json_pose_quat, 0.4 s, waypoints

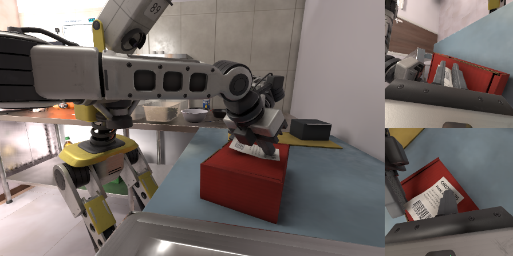R 558 18 100, 25 63 -73, 94 -35 3, 0. L 461 47 114, -26 -81 -53, -8 56 -82, 17. Base. Camera 637 -424 249, -53 81 -24, 83 55 1
{"right": {"position": [0.558, 0.018, 0.100], "rotation": [0.198, -0.760, -0.537, -0.307], "gripper": 0.000}, "left": {"position": [0.461, 0.047, 0.114], "rotation": [0.132, -0.027, -0.874, 0.467], "gripper": 0.017}, "base": [0.000, 0.000, 0.000]}

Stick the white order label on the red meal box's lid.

{"right": {"position": [0.558, 0.019, 0.095], "rotation": [0.198, -0.761, -0.537, -0.305]}, "left": {"position": [0.488, 0.125, 0.161], "rotation": [0.131, -0.026, -0.874, 0.467], "gripper": 0.036}}
